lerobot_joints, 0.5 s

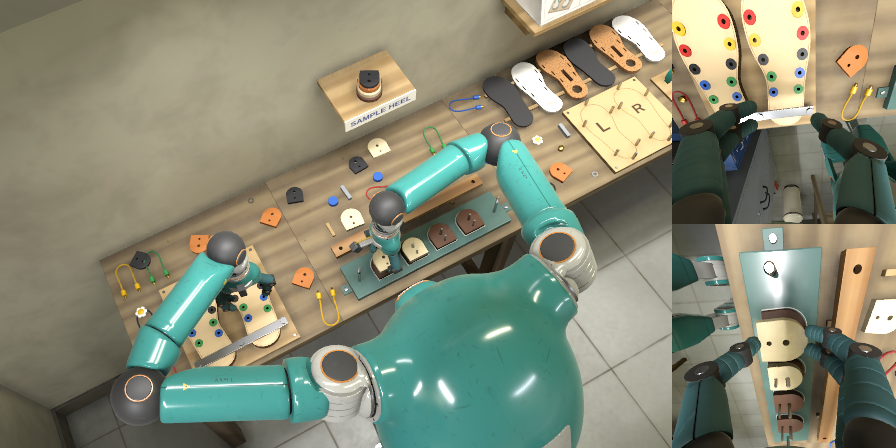R joints 90 38 -67 122 79 -96 102, 344 -19 66, 1 1 -100, 100 0 1, 47, tips 0 -34 145, 12 30 146, -12 30 146. L joints 95 97 -72 130 -79 82 -45, 374 303 143, 0 0 -100, -18 -98 0, 59, tips 0 39 146, 12 -37 147, -12 -38 147. Torso joints 435. Base. Camera -219 316 1475, 44 -17 -88, -47 -88 -6
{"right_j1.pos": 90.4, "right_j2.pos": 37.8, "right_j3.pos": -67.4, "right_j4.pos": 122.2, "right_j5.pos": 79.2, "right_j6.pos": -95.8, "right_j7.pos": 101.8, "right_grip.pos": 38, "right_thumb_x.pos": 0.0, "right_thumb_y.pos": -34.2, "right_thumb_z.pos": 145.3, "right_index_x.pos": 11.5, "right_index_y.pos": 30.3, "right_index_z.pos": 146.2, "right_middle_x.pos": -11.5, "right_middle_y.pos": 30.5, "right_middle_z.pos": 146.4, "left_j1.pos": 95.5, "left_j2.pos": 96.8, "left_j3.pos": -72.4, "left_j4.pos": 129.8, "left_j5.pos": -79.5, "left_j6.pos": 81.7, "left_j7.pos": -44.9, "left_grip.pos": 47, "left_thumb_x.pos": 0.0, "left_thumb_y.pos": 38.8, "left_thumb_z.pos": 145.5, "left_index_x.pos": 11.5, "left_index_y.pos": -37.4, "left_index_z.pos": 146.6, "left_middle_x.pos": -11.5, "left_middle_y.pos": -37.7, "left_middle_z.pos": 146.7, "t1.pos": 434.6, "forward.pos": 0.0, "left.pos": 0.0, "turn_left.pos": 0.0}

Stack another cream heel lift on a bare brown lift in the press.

{"right_j1.pos": 88.5, "right_j2.pos": 37.4, "right_j3.pos": -69.2, "right_j4.pos": 121.6, "right_j5.pos": 76.4, "right_j6.pos": -94.6, "right_j7.pos": 101.2, "right_grip.pos": 26, "right_thumb_x.pos": 0.0, "right_thumb_y.pos": -24.3, "right_thumb_z.pos": 142.7, "right_index_x.pos": 11.5, "right_index_y.pos": 21.5, "right_index_z.pos": 144.4, "right_middle_x.pos": -11.5, "right_middle_y.pos": 21.7, "right_middle_z.pos": 144.5, "left_j1.pos": 95.5, "left_j2.pos": 96.8, "left_j3.pos": -72.4, "left_j4.pos": 129.9, "left_j5.pos": -79.5, "left_j6.pos": 81.7, "left_j7.pos": -44.9, "left_grip.pos": 47, "left_thumb_x.pos": 0.0, "left_thumb_y.pos": 38.5, "left_thumb_z.pos": 145.5, "left_index_x.pos": 11.5, "left_index_y.pos": -37.2, "left_index_z.pos": 146.7, "left_middle_x.pos": -11.5, "left_middle_y.pos": -37.4, "left_middle_z.pos": 146.6, "t1.pos": 434.6, "forward.pos": 0.0, "left.pos": 0.0, "turn_left.pos": 0.0}
